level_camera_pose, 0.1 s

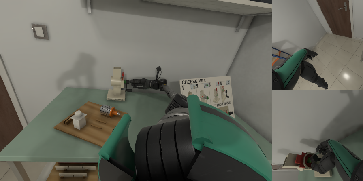R 10 345 800, -100 9 1, 5 37 93, 44, tips 15 17 124, 21 76 125, 4 77 125, -13 77 122, -28 79 109. L -428 -16 -172, 0 100 0, 95 0 -30, 96, tips 15 12 123, 21 -106 124, 4 -106 125, -13 -107 122, -28 -104 102. Base. Head -73 26. Camera 478, 5 46 89, 99 -11 0
R503586450400509501505537593044t500500500i500500500m500500500r500500500l500500500 L393496207500600500595500470096t500500500i500500500m500500500r500500500l500500500 B500500500 E500500

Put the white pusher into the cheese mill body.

R503582449402517495500528596044m500499500r500499500
